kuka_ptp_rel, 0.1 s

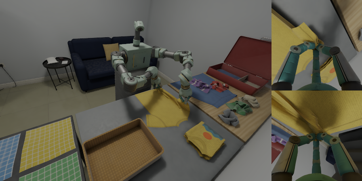R joints 84 15 -92 129 -132 75 83, 321 107 845, 1 51 -86, -97 -20 -13, 2, tips 0 -11 145, 6 2 146, -8 3 146. L joints 104 11 -110 70 -123 106 98, 624 120 895, 17 30 -94, 23 91 33, 3, tips 0 5 147, 10 -6 146, -9 -8 147. Torso joints 265. Base. Camera 946 -623 1492, -64 47 -61, 54 84 8

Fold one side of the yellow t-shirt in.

R: PTP_REL {A1 -1.17, A2 1.56, A3 0.48, A4 0.64, A5 -0.48, A6 -1.51, A7 -0.34}
R: GRIP(37.6)
L: PTP_REL {A1 0.19, A2 -1.61, A3 -0.50, A4 -0.73, A5 -0.42, A6 0.56, A7 0.36}
L: GRIP(39.2)
